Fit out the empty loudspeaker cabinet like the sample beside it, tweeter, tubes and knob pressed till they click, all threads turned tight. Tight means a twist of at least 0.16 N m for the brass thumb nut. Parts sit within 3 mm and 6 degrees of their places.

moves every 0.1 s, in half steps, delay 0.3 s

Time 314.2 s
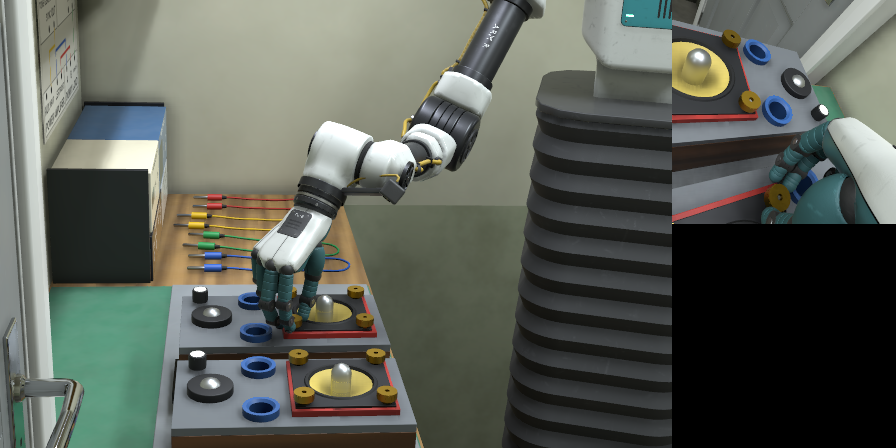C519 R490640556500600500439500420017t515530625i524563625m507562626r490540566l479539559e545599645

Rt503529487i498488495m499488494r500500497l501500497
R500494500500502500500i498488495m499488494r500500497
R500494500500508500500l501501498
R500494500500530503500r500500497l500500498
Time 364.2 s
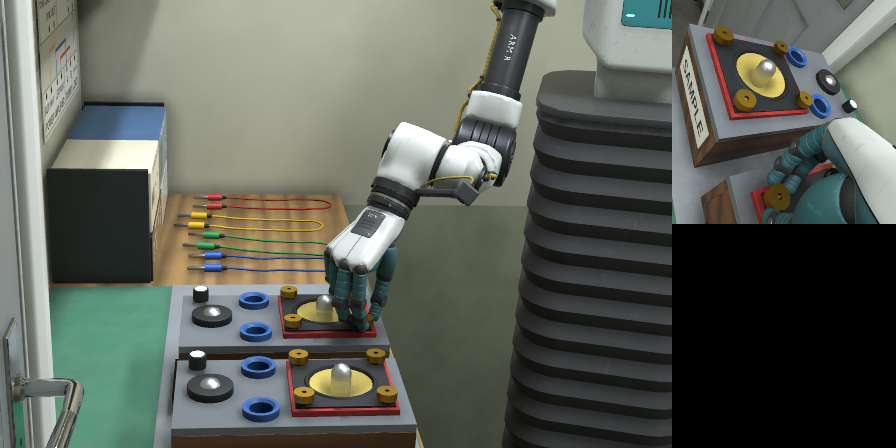C519 R513640558500600500435500424018t515528625i524561626m506562625r490540566l479539560e561607649

Ri498488496m499491497r500500497l501501497
R502496499498508501500m499491496
R502496499500532500500r500500497
R502496499500558500500r500500497l500500498
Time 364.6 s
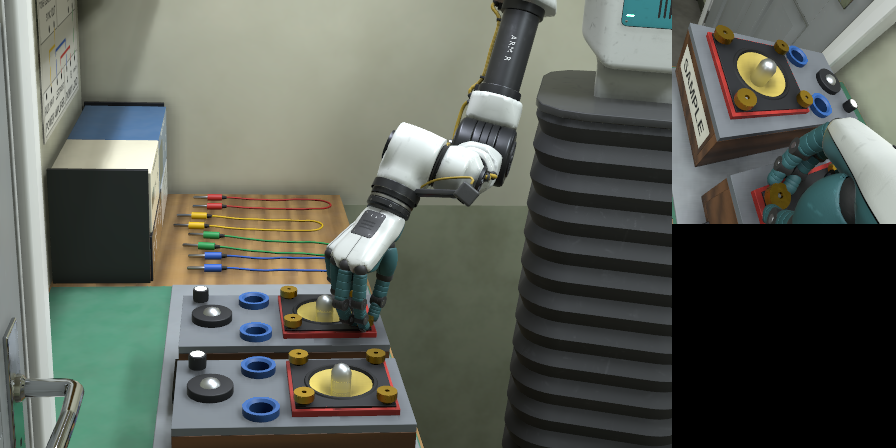C519 R513640559500600500435500424014t515532624i524561625m507561624r490540563l479539557e561607649

R500496500501570502500t502520493i498490496m500492496l500500498
R500496500501572502500t503516495i499494498m500493497r500501497l500500498
R500496503500572500500t506518494i499493497m499490496l500501498
R500496503500574500500t508520493m499489495
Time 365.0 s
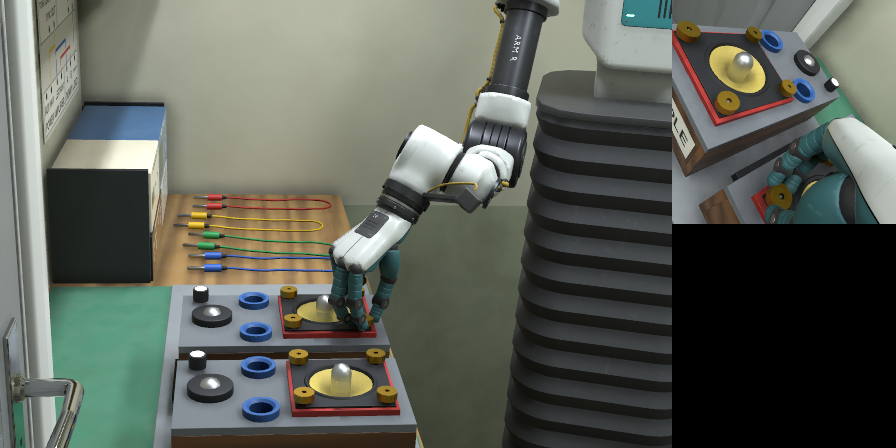C519 R514640558500600500413500450013t512532624i524559625m506563625r490540559l479540553e567606643

R500496503501572502500t510522492i498492497m499488495r499501499
R500494503501568502500t512522492l500501499
R499494506500544500500t514522492r499502499
R501494507500518500500t516522492m500487495
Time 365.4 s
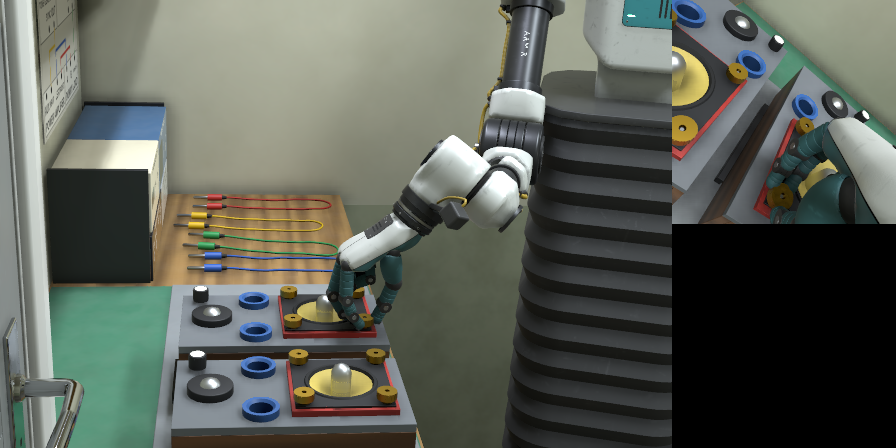C519 R513640558500600500400500494011t508533623i524557624m506563624r490541557l479541551e570603635

R501494507
hold
Rt513517495i498495498m499490496
R499496506500504500500t505506499i499498500m499496499
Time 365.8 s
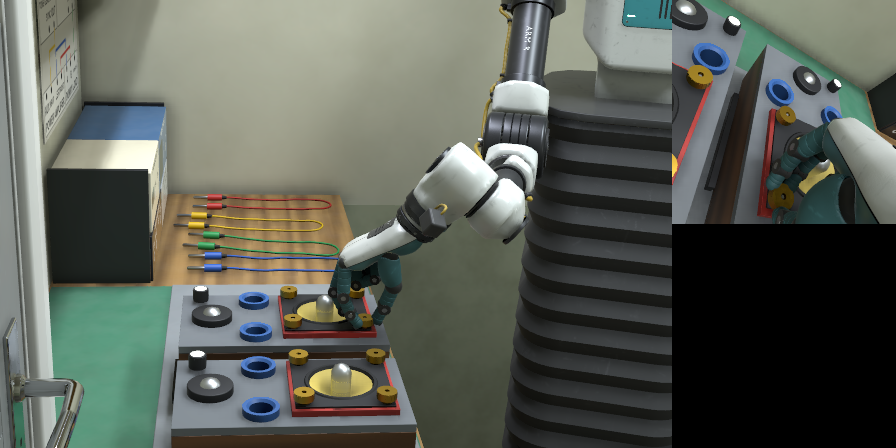C519 R513640558500600500402500520011t507534623i524556624m507563625r490543556l478542551e570598627

Rt500499500i500501500m500501500
R499496506502488499500t500497500i500503500m500503500
R501496507502472499500t501495500i500506500m500505500
R502496506500462500500t506493501i501511501m500506500r500498504l500499504
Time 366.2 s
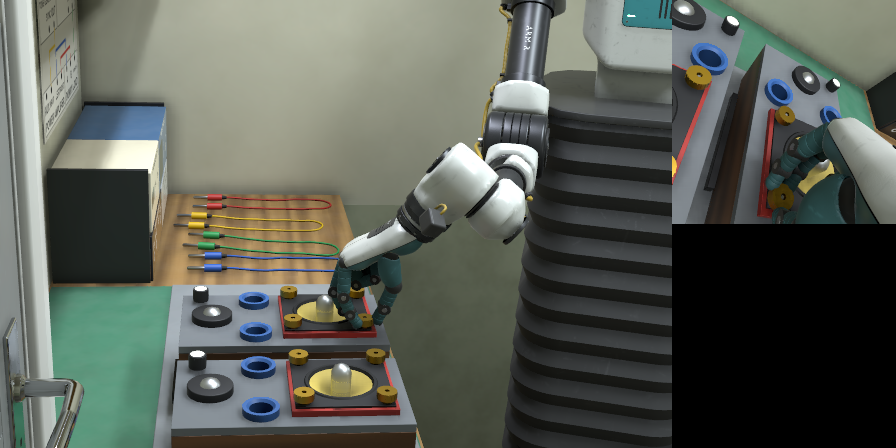C519 R513640558500600499402500521012t506533623i525556624m506563625r490543556l478542551e570598627

R504498502500460500500t508494501i500511501m500502500r500499504l500499503
R504498499500460500500t507497501i499507501r500498507l501498506
R503498500500456500500i498502500m500499500l500499502
R503498500499432498500i499499500r500499505l500500502
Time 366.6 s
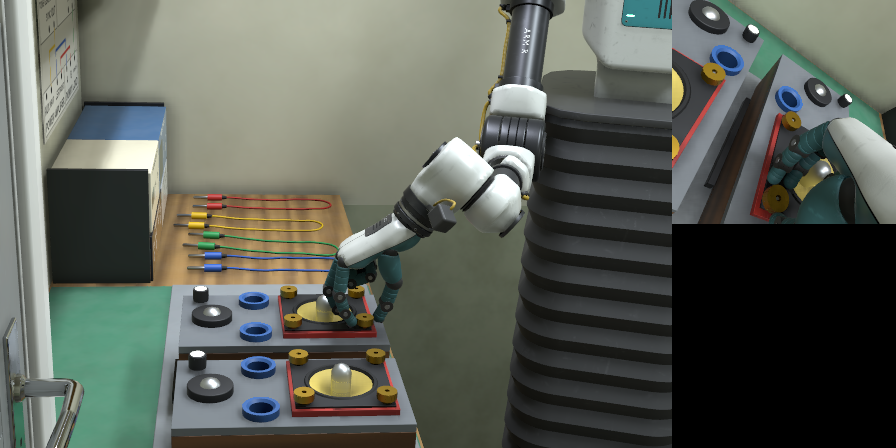C519 R513640559500600500400500497028t511525624i525567625m506569625r490541559l478541553e570602633

R501498502500412500500t501501500r500500502l500500502
R502496503498438501500r500500502
R502494503498474501500
Rr500500501l501500502
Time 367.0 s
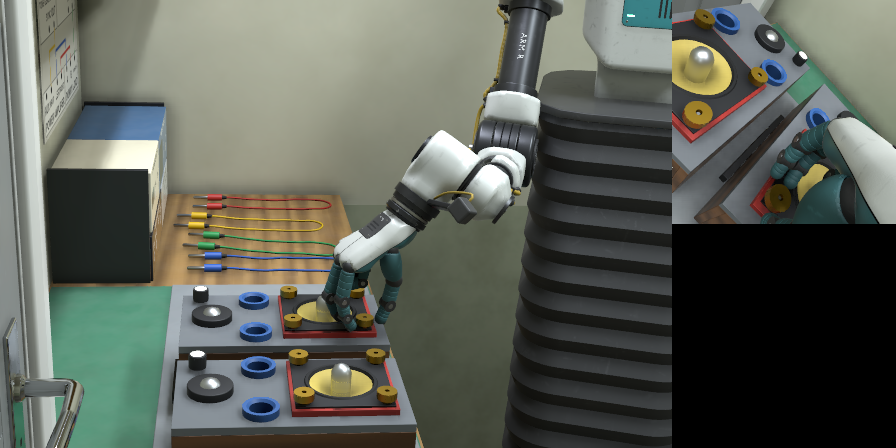C519 R513640558500600501412500452028t514525624i524568625m506568625r490540564l478540556e567606642

Rt500506500i500494500m500494500l501499502
R504498499t500504500i500497500m500499500
R503498500t501514497i499494499m500494498r500500499l500500499
Rt500499500i500495500m500495500r500500501l500500501
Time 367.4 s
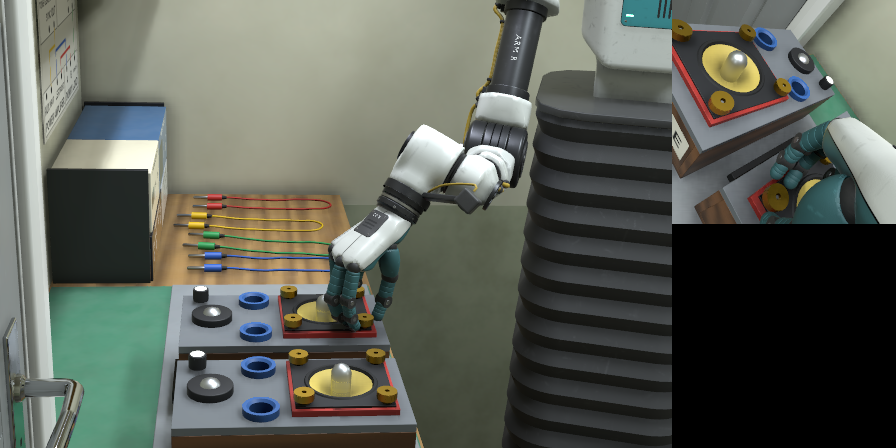C519 R513640558500600500418500442026t515526624i524567625m506567625r490540566l479539559e566607645

Rt500499500m500496500l500500501
Ri500496500m500502501r500500501
Rt501512497i499497498m500497498r500500499l500500499
Rt502526491i498492496m499491495r500500497l501500497
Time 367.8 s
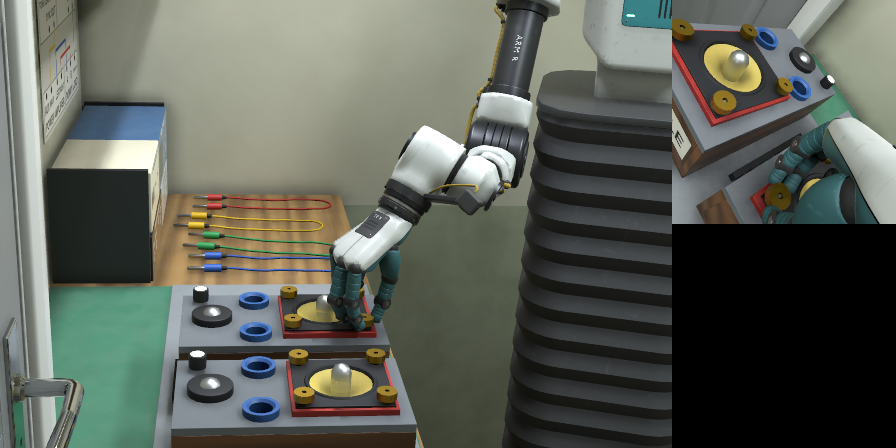C519 R513640558500600500418500442018t515529624i524561626m506562625r490540566l478539560e566607645

Rt503527490i498491496m499489495
R501496502500502500500t501519494i499493498m500493498r500500497l501501497
R501496502500510500500t502521492i499491497m500491496r500500497l501501497
R500496500500534500500t502525490i498489496m500489495
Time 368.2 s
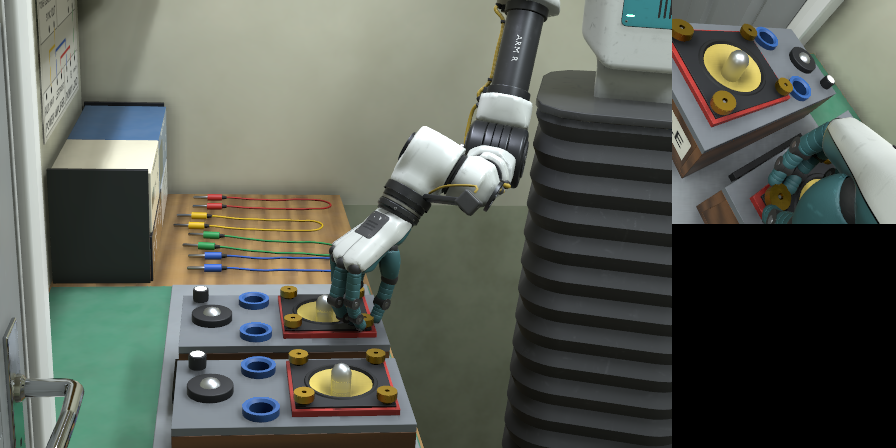C519 R513640558500600500418500442014t516532624i523560624m506561624r490540565l479539558e566607645

R502496499500558500500t502527490i498488496m499488495r500500497l500500498
R502496499500570500500t503528488m499487494r500500497l500500498
R500496500500572500500t506531486i498488495m499485493l500500498
R500496500500572500500t509530487r500501497l500501498
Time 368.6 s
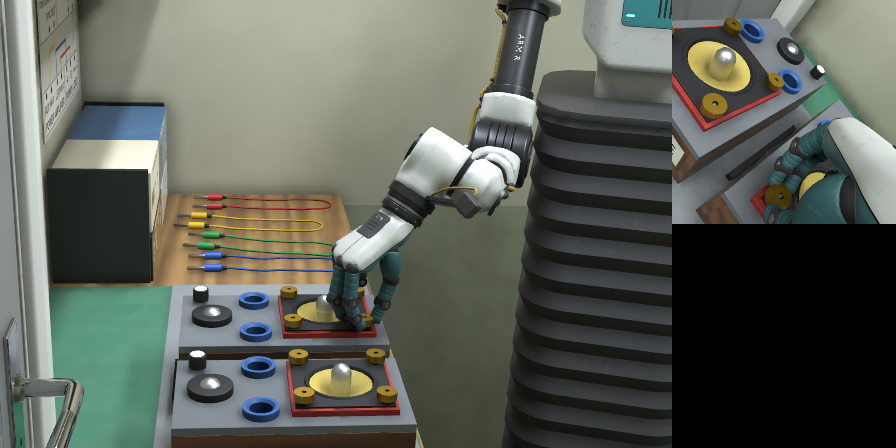C519 R513640558500600500407500463013t513532624i523559624m507562624r490540561l479540555e568605640

R497494500501568502500t511530487m499484493l500501498
R498494501501542502500t514529487
R500494503500518500500t517530487i498492497m499484492r500501499l500501499
hold
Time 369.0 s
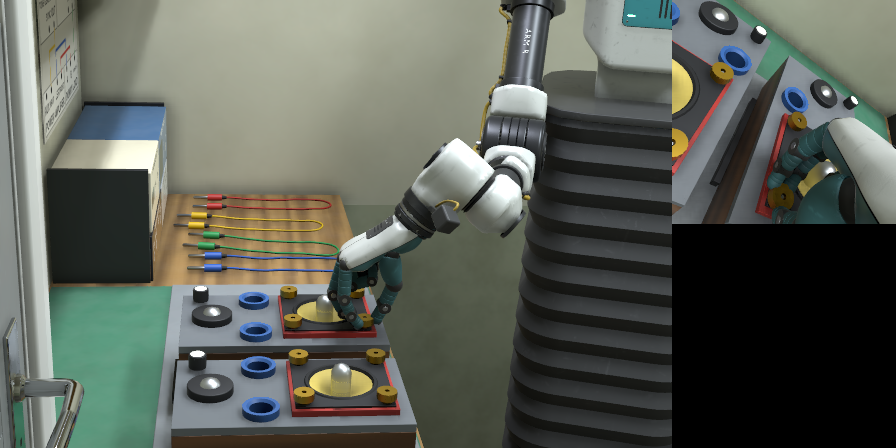C519 R513640558500600500401500513010t506534623i524556623m507562625r490541558l478541552e570599628

Rt520530487m499483492r500501499
Rt516523491i498494497m499487494
Rt505508498i499498499m499495498
Rt499499500i500501500m500501500r500499500
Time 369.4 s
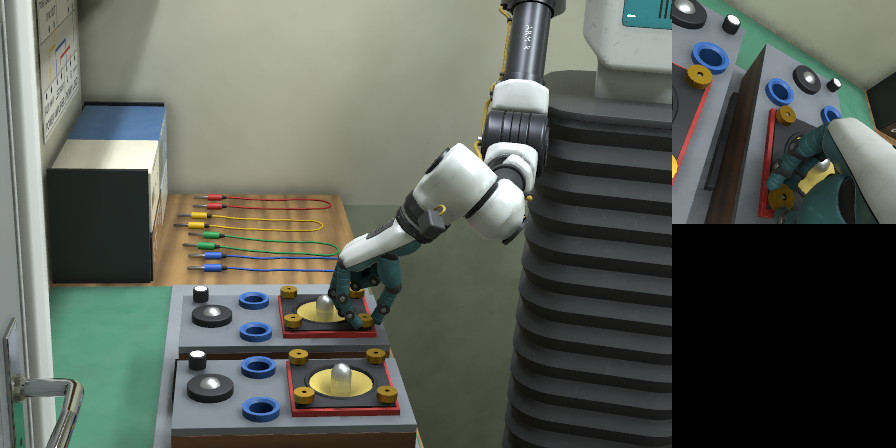C519 R513640558500600500402500520010t505534622i524556623m507563625r490541557l478542551e570598627

Rt499497500i500503500m500503500
Rt500496500i500505500m500505500
Rt506493501i500510501m500507500r500499502l501498503
R504496502t510493501i500510501m500503500r500499506l500499503
Rt509496501i500507501r500500505l500498506
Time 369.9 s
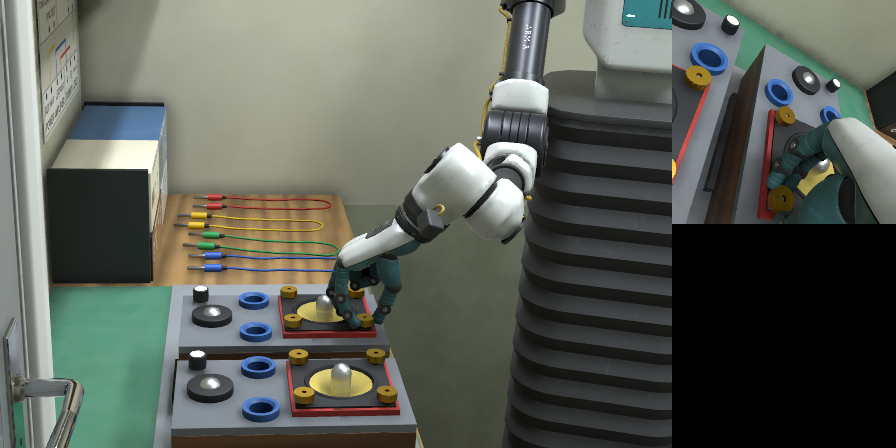C519 R513640558500600500402500521017t504530623i524559623m507565625r490541557l478542551e570598627

R504494499t505494501i500508501m500504501r500500504l500500504
R503474500498500501500t502484501i500517501m500516501r500500502l500500502
R503448500494502502500t501479501i500522501m500521501r500500502l500500502
R502422503484508505500m500517500r500500502
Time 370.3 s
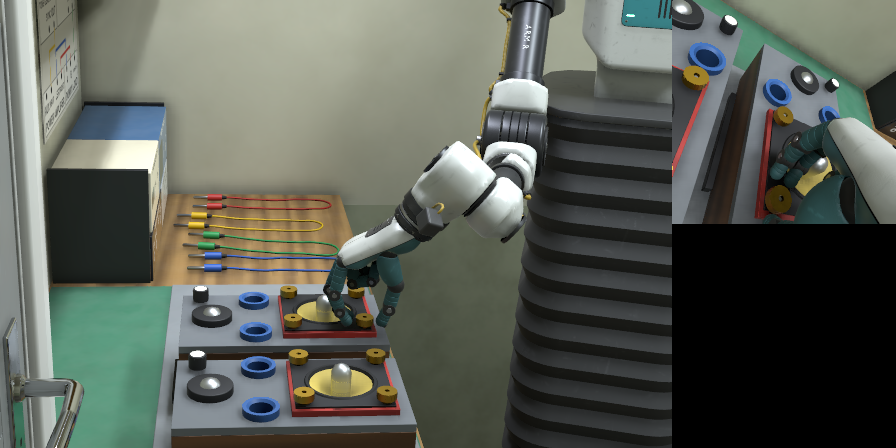C519 R513640558500600500402500521029t513524624i524568624m507569625r490540562l478540556e570598627

R501406502475514507500r500500502
R498400494472516509500r500500502l501500501
R492410486472514509500
R487440477478512507500
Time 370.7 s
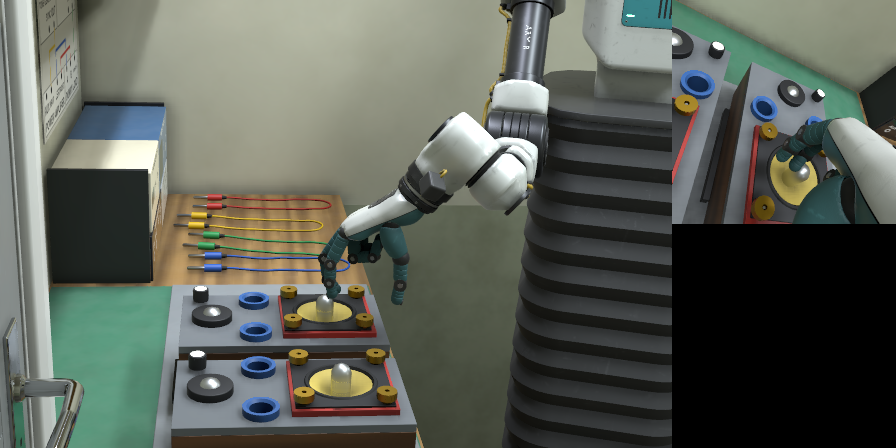C519 R513625557497599489403500526072t515503625i524590626m507590626r490540564l478540558e570598627

R486472475485508504500
R491490485492504503500
hold
R503496500
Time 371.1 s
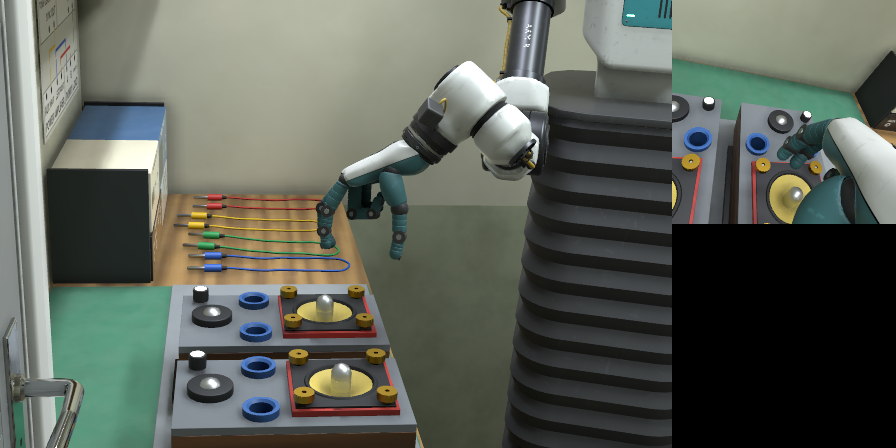C519 R510612552491596473406500535073t515502625i524591626m507591626r490540566l479540559e569596625

hold
hold
hold
hold
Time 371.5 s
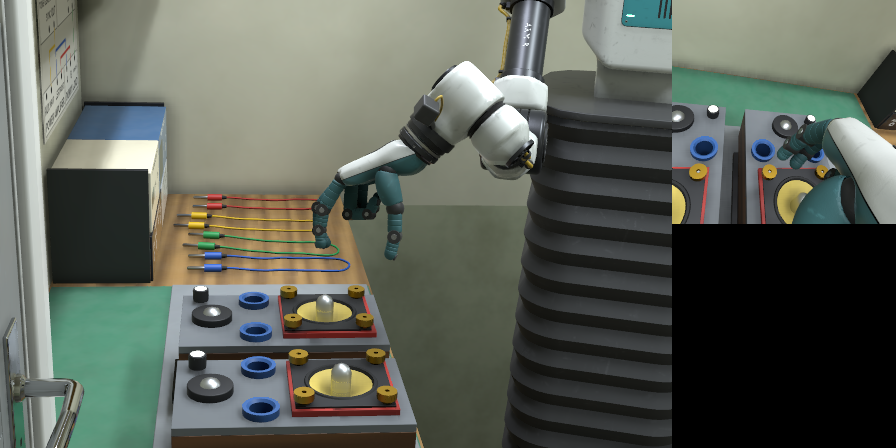C519 R509612551489595472406500535073t515502625i524591626m507591626r490540566l479540559e569596624

hold
hold
hold
hold
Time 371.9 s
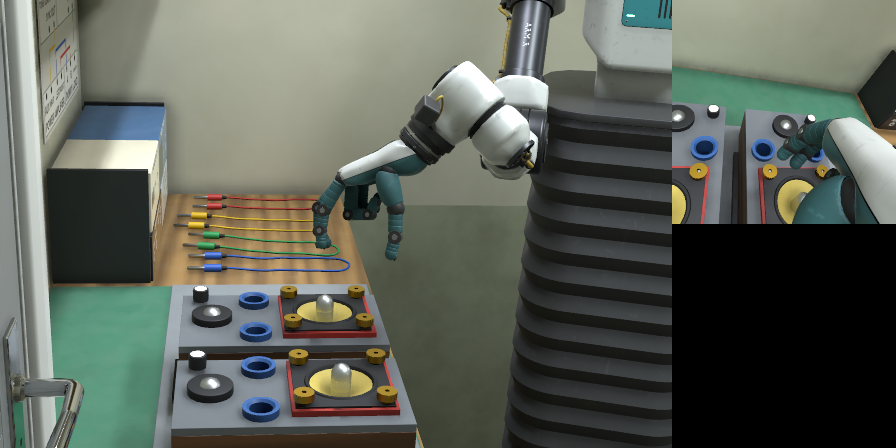C519 R509612551490595472406500535073t515502625i524591626m507591626r490540566l479540559e569596624

hold
hold
hold
hold
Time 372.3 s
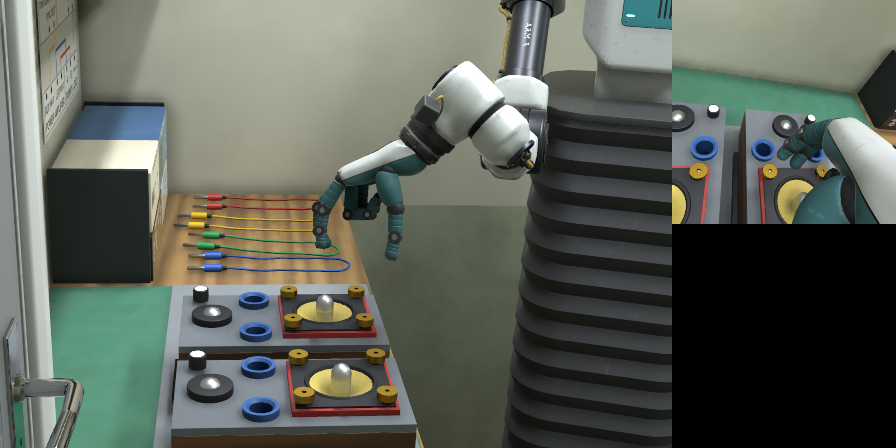C519 R509612551489595472406500535073t515502625i524591626m507591626r490540566l479540559e569596624

done
